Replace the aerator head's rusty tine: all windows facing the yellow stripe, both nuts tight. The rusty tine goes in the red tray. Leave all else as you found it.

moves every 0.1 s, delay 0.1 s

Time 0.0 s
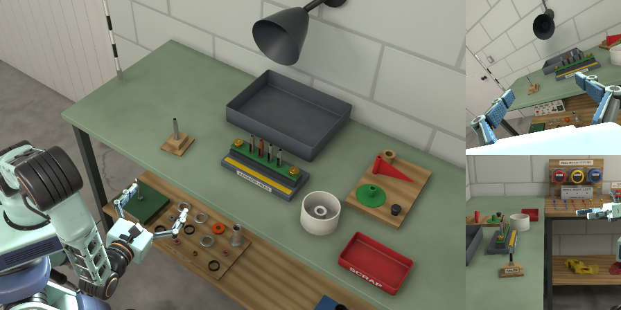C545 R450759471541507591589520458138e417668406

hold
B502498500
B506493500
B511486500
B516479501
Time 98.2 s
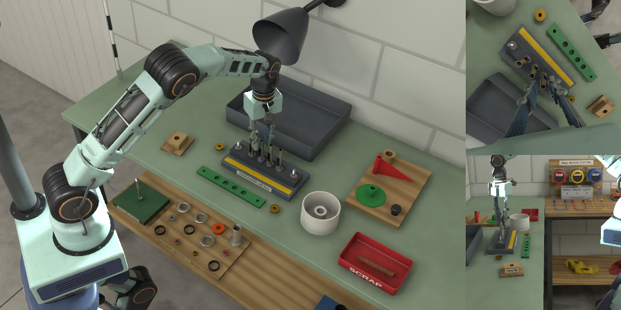C545 R519768533500600501409500459030e466662475

R481469486500493500500
R468482476500490500500
R460495469499489500500
R460511470499487501500
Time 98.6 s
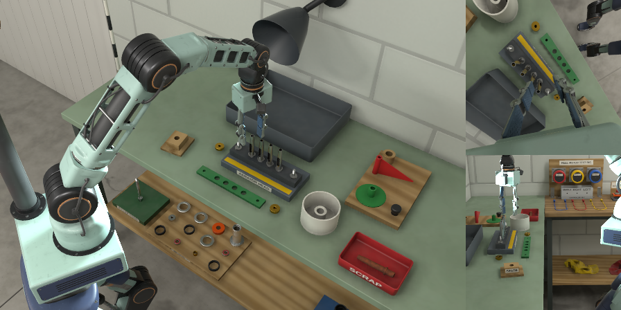C545 R508757525501600501414501448050e457651468

R465524474499486501500
R477536483500486501500
R488544491500487500500
R496548497499489500500
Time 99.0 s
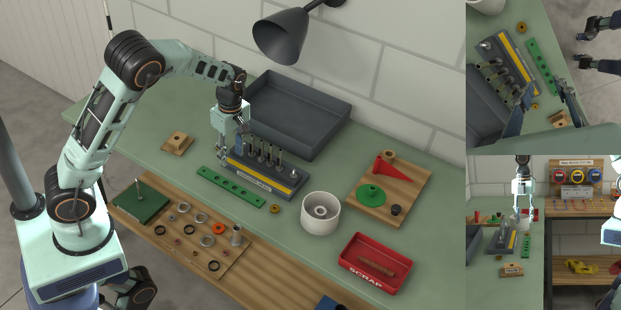C545 R495769516500600501427501432050e451645462

R499547499499490500500
R500538500500491500500
R500527500500494500500
R500515500500497500500
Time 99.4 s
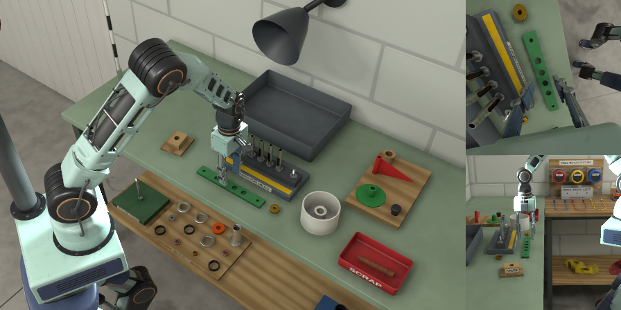C545 R495788515500600500438500422050e461653467

hold
R500500500
hold
hold
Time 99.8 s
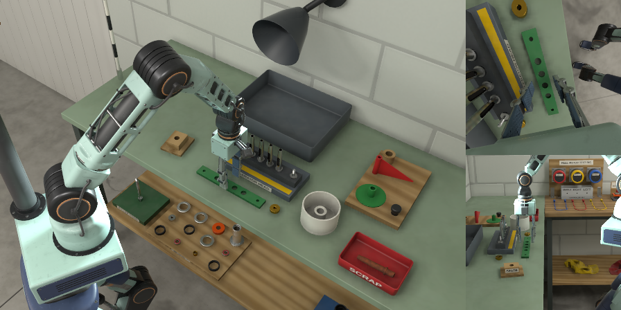C545 R495790515500600500439500421050e463655468

R500508500
R499516500
R499517500
R500513500
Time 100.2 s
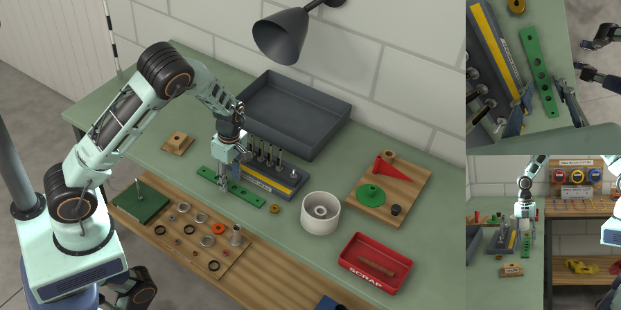C545 R494795515500600500439500421050e464657469

R500507500
hold
hold
R500499500500500500476
hold
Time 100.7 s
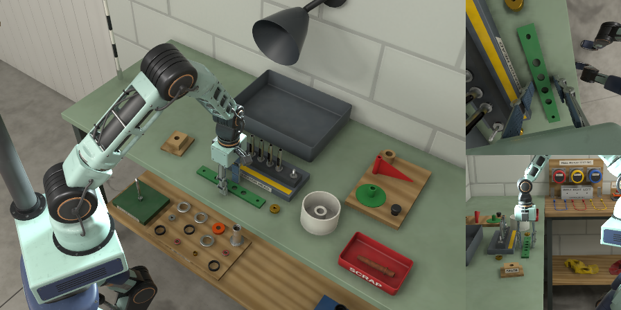C545 R494797515500600500439500421050e465658471

R500500500
hold
hold
hold
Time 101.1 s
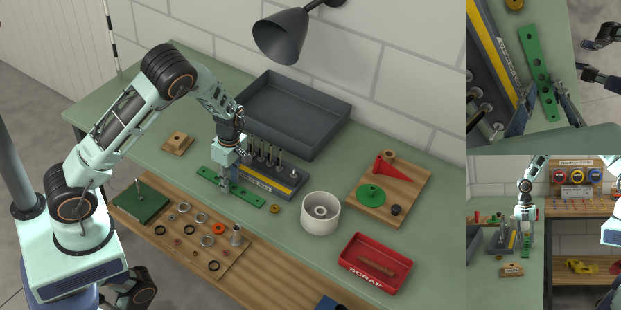C545 R495797515500600500439500421034e465658471

hold
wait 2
R500489500
R500477500
R501461501
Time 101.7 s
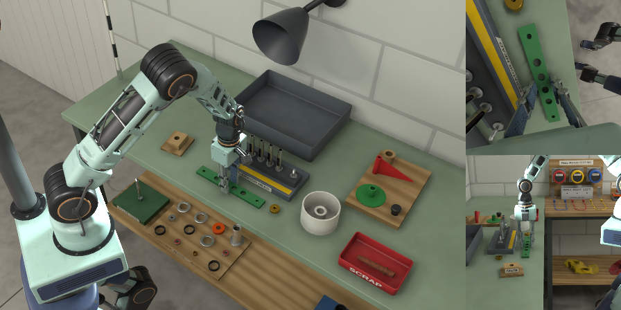C545 R494796515499600500439499421034e465658470

R501450500
R501444500
R503443502
R512447507
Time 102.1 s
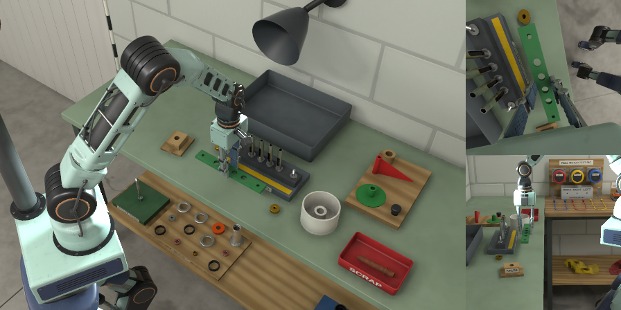C545 R495776515500600500439500421034e456648463

R524455514
R537472521
R545487525
R545497524
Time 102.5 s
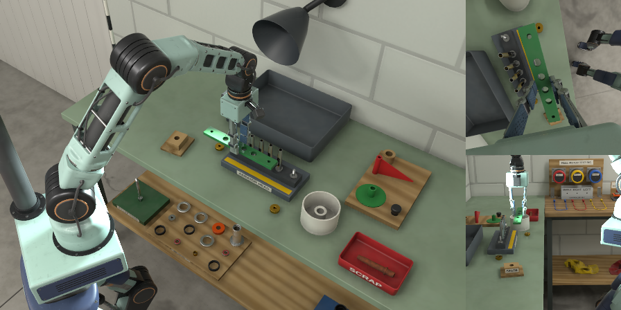C545 R504758521499600499439499421034e455648462

R540501522
R527507515
R514511507
R505507502
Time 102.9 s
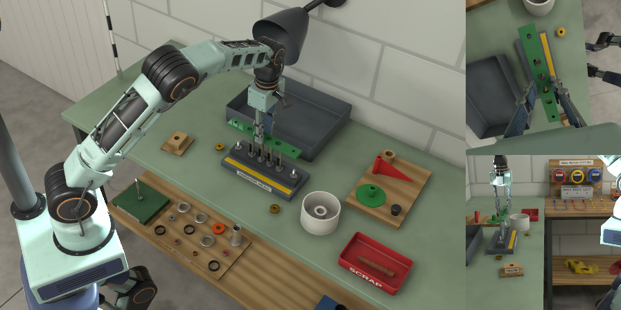C545 R521759530499600499439498421034e467659470

R501501500
hold
hold
hold
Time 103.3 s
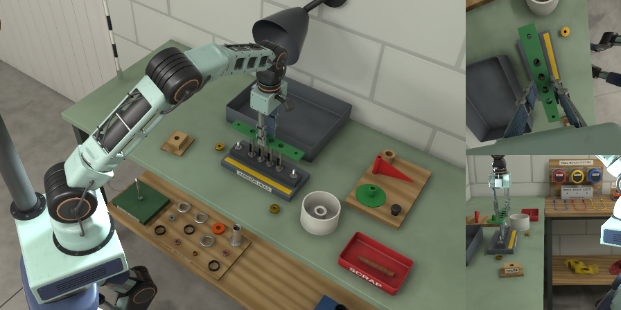C545 R522761530500600500439500421034e468661470

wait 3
R500500501
R500502501500499500500
R500503500
R500503500
R500503500
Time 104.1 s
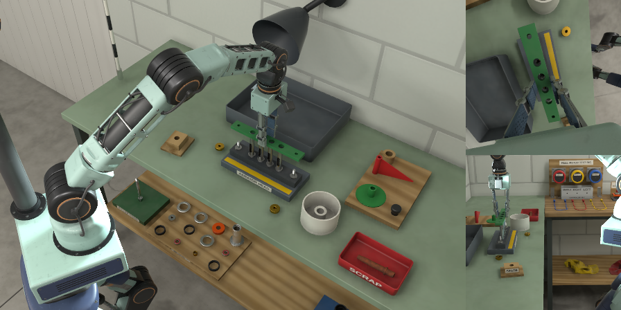C545 R522763531500600500440500420034e468661470

R500503500
R499503499
R499503499
R500503500
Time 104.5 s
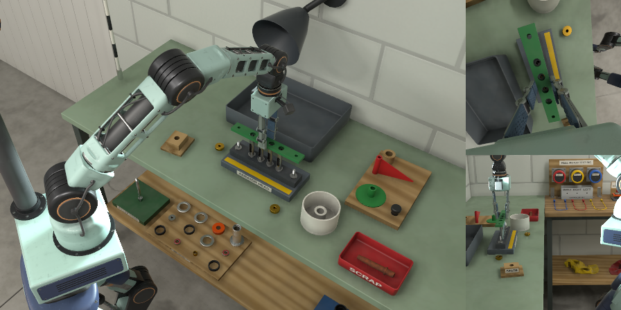C545 R522765531500600500440500420034e469662471

R500501500
R500499500
hold
hold
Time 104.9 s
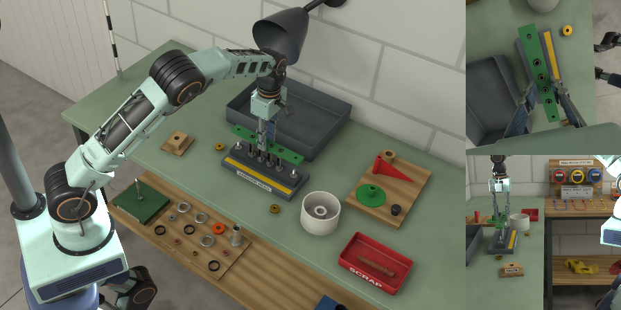C545 R522766530500600500440500420034e469662471

R500509500
R499520500
R499525500
R500523500
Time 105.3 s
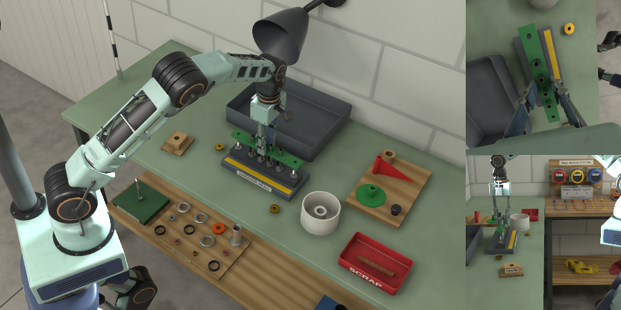C545 R522772531500600500440500420034e470664472

R500520499
R500518499
R500512500
R500509500500500500514
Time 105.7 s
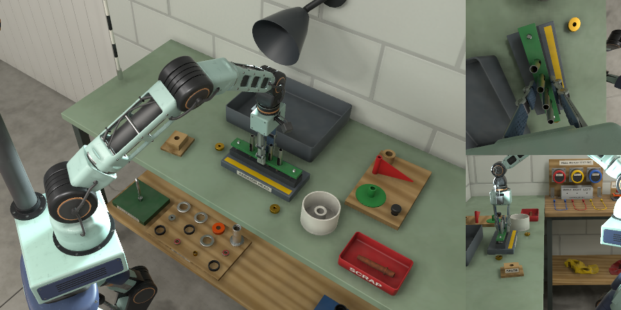C545 R522782531500600500440500420034e473668473

R500505500
hold
hold
hold
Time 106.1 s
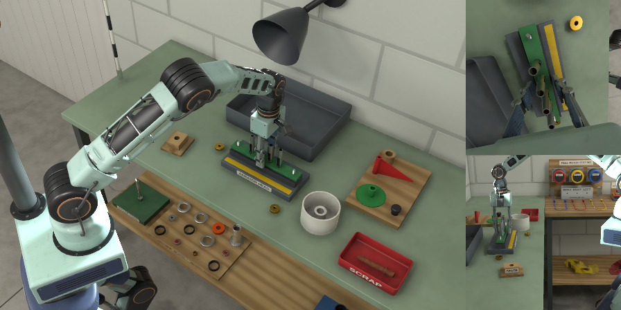C545 R522784531500600500440500420048e474669474

hold
R500488500
R500475500
R500461500
R500454499500501500500
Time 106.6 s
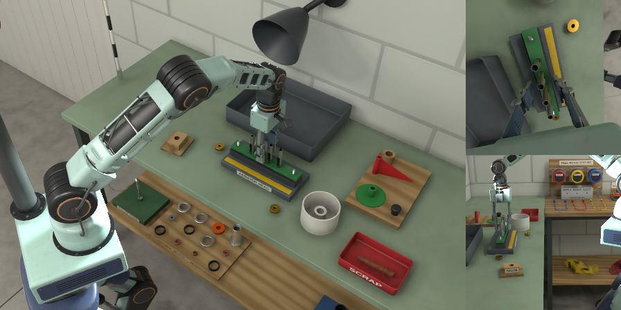C545 R522776531500600500440500420048e472667473

R501453492500504500500
R502459482500508500496
R505476465500510500500
R507492451500510501500
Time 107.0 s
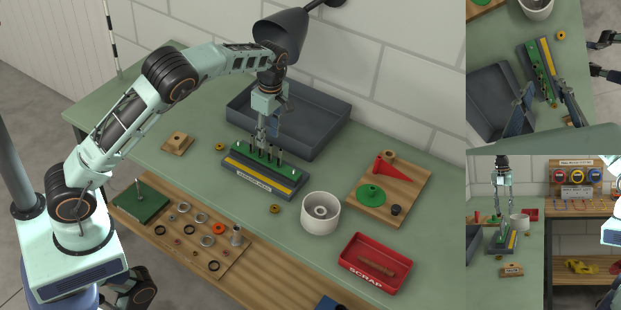C545 R523757525501600500433501425044e466658468

R508502445500511501500
R508507446500512500500
R506517453500513500500
R505529463499513501500
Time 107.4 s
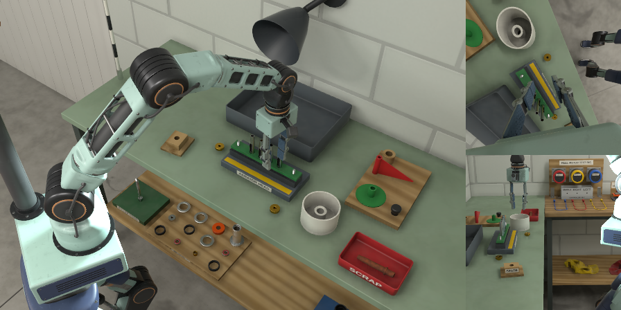C545 R526759502501600501421501438044e462652457

R504539475499513501500
R502544486499513500500
R501545495500511499500
R500544499500510499500
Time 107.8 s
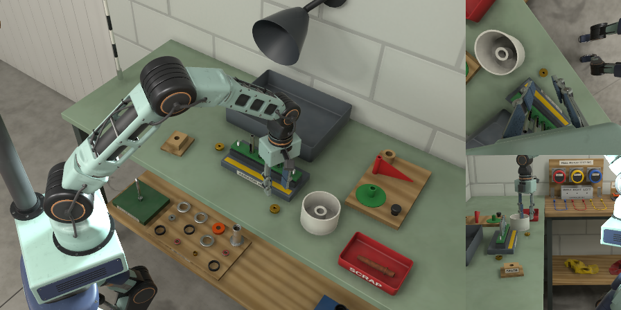C545 R527776492500600500411500455044e467655454

R500534500500508500500
R499524500500505500500
R499512500
hold
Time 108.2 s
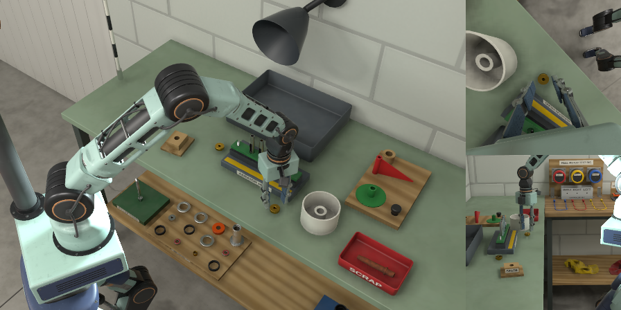C545 R527790492500600500407500464044e473661457

hold
R501500500
R501500500500501500500
R500500500
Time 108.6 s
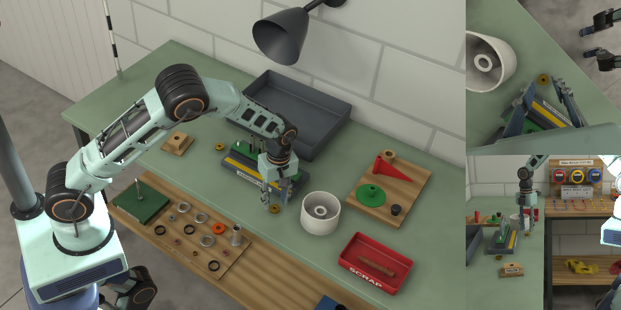C545 R527790492500600500407500465044e473662457

hold
hold
R500507500
R500514500
R500515500
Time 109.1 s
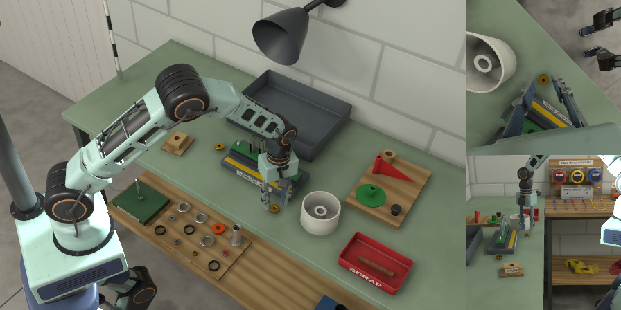C545 R527791492500600500406500465044e473662458

R499511500
R499506500
hold
hold
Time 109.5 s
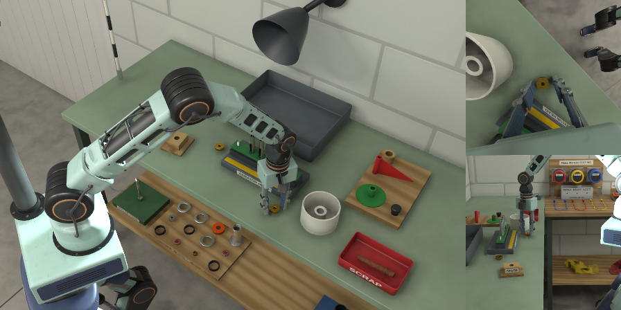C545 R527796492500600500406500465044e475665459

R500499500500500500479
hold
hold
hold
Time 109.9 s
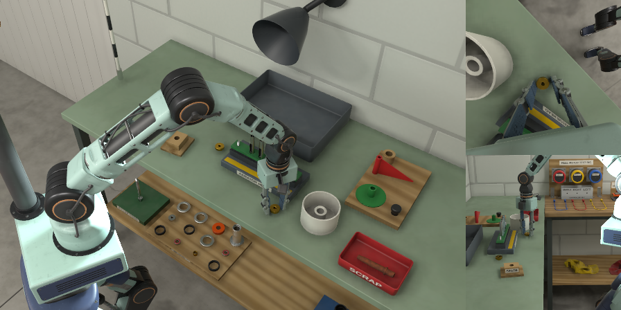C545 R527796492500600500406500465033e475665459

hold
hold
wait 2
R500490500500494500500
R500478500500485500500
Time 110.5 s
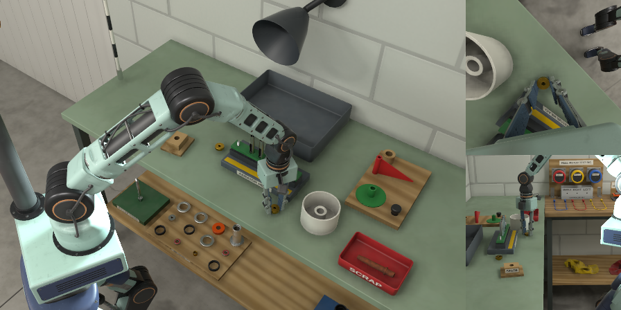C545 R527796492500600500406500465029e475665459

R500466500500473500500
R501460500500462500500
R504460505500456500500
R508465511500453500500
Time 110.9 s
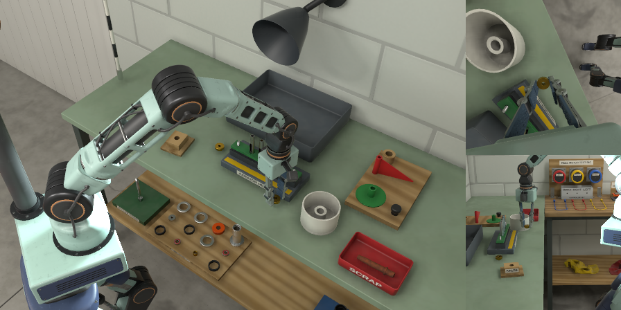C545 R527783492500600500427500432029e471659453

R514475520499451500500
R519485528500450500500
R524495536500451500500
R525501538500452499500
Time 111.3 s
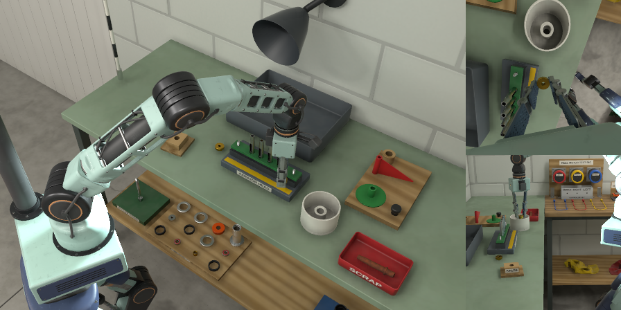C545 R533771500499600500492500400029e474662450

R521505532500455499500
R514508521501461499500
R507509510501470499500e512519499
R502509503501479500500e514521485
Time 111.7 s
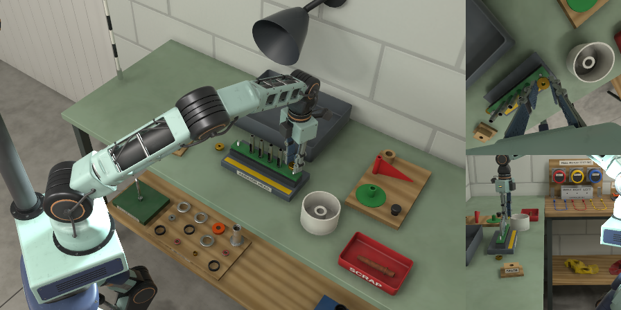C545 R542772514499600500555500417029e483675457

R500504500501490500500e511516484
Re504507492
R500500500500499500500
R500500500
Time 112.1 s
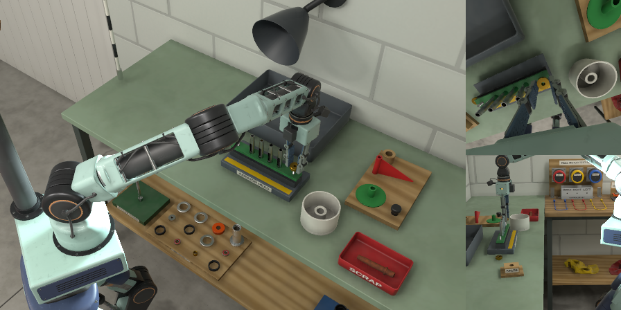C545 R543775515500600501571501429029e487682452

hold
hold
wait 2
R500501501
R500503502
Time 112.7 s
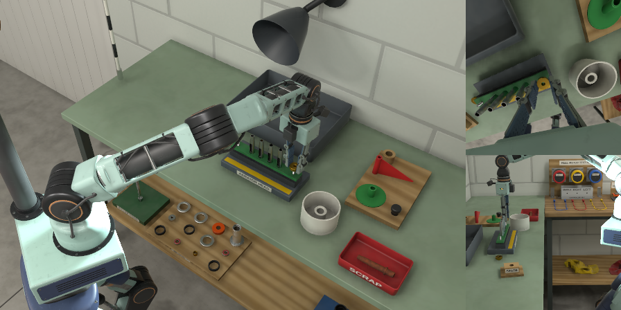C545 R543775515500600500571501430029e487682452

R501504501
R500505500
R500505500
R500506499
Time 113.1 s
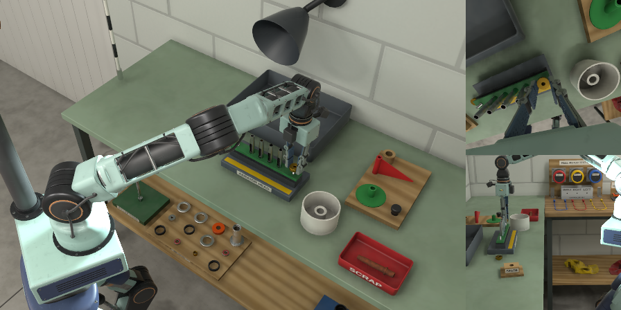C545 R543776515500600500571501430029e487683453

R500505500
R500505500
R500505500
R501504499
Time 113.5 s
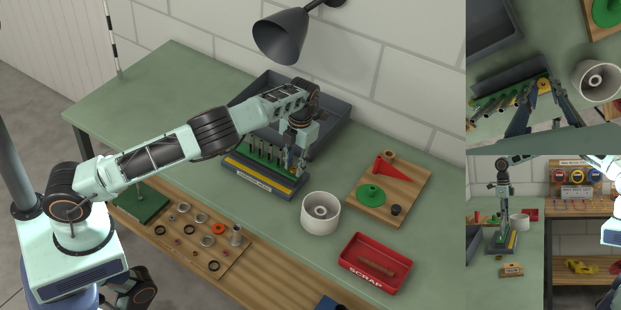C545 R543779515500600500571500430029e488684453

hold
hold
R501500500
hold
hold
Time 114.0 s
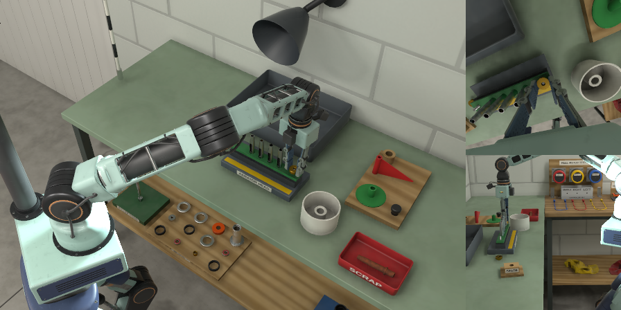C545 R543779515499600500571501430029e488684453

hold
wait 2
R501501499500525499500
R501501499500550500500
R501501499499558500500
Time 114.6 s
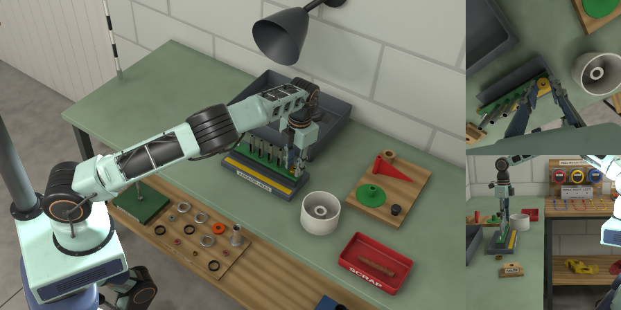C545 R543779515500600501551501414029e487683453

R501501499499559500500
R501501499499560500500
R501501499499560500500
R501501499500560500500
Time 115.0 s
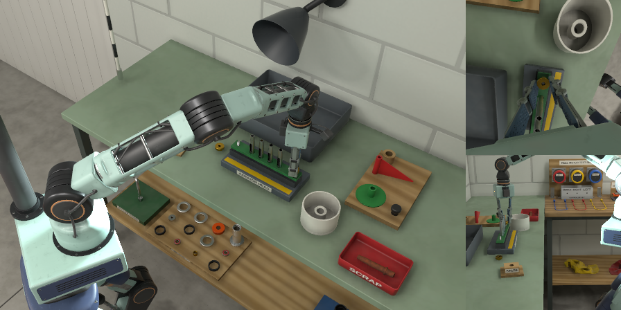C545 R543779515500600500465500406028e484679458

R501501499500559500500
R501501499499559500500
R501501499499558500500e495496511
R501501499500559500500
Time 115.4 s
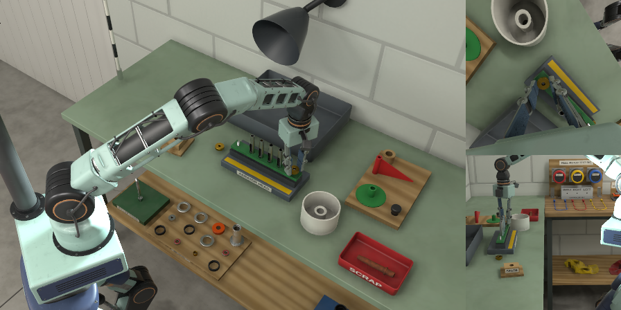C545 R543779515500600500405500468028e481675464

R501501499500560500500
R501501499500560501500
R501501499500559501500
R501501499500559500500
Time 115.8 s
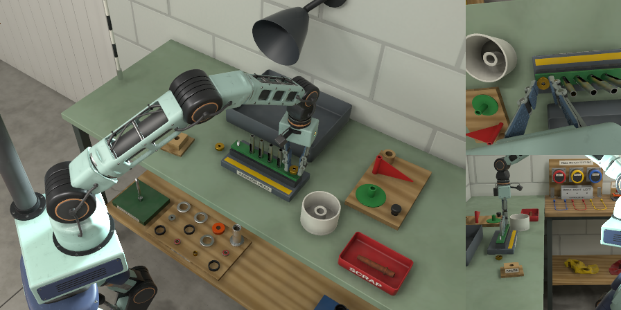C545 R543779515500600500416500554028e478673468

R500501499500559500500
R500501499500558500500
R500501499500559500500
R500501500500558500500
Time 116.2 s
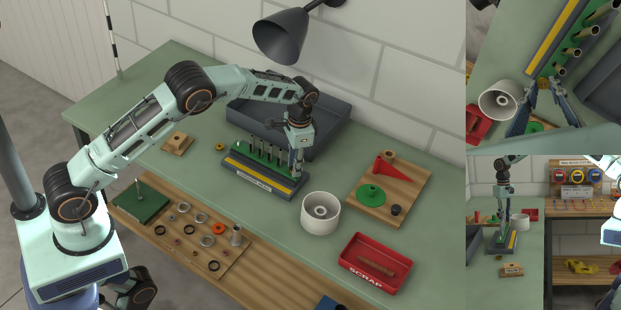C545 R543779515500600500490500599028e475672474

R500501500500559500500
R500501500500560500500
R500501500500558500500
R500501500500558500500
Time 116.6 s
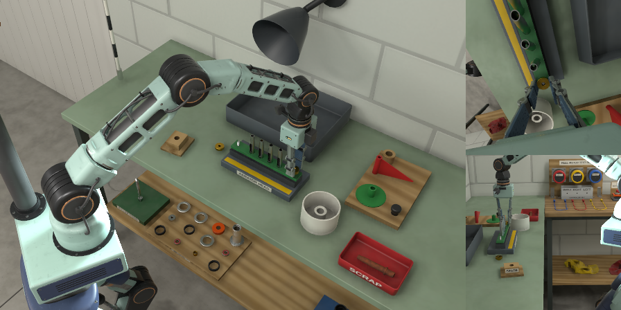C545 R543779515500600500572500570028e472672481

R500501501500558500500
R500501501500559500500
R500501501500558500500
R500501501500559500500
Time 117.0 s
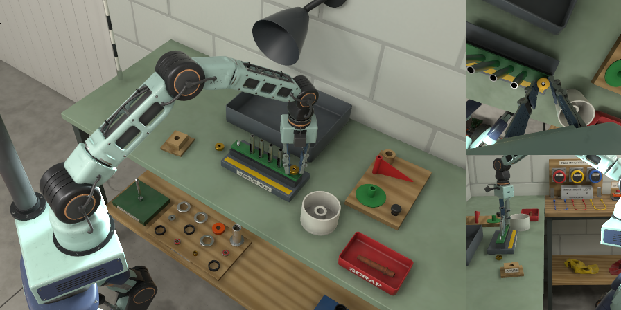C545 R543779515500600500599500489028e469673487

R500501501500559500500e494503510
R500501501500559499500
R500501501501555499510
R500501501500534500500e494505511
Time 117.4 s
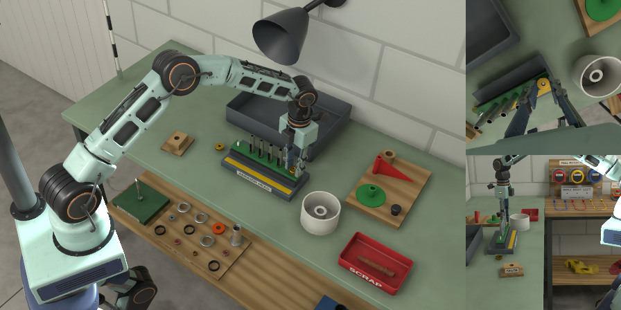C545 R543779515500600500554500416028e466674492

R500501501500512500500
hold
hold
hold
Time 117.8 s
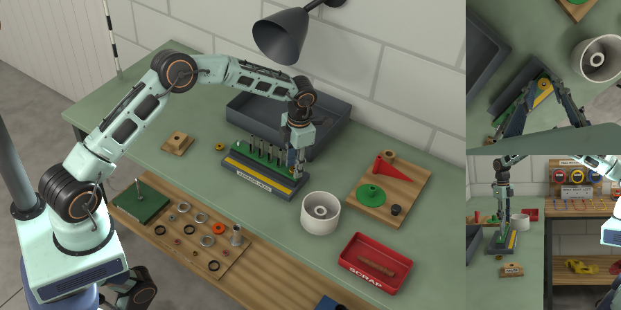C545 R543779515500600500536500407039e465675495

hold
R500499499500475500500
R500499498500450500500
R500500498499442500500
R500500499499442500500
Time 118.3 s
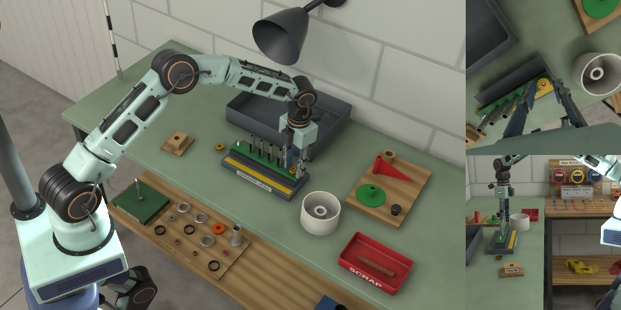C545 R543779515500600500568500426039e466674492

R501500500500441500500
R501500500500442500500
R500500500500441500500
R500499500500441500500
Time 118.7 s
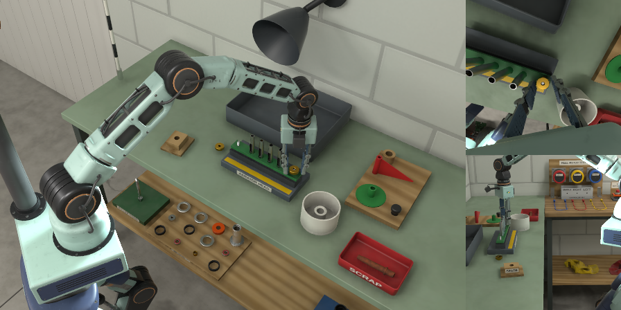C545 R543779515500600500600500506039e469672487

R500500500500442500500
R500500500499442500500
R500500500499442500500
R500500500500441500500
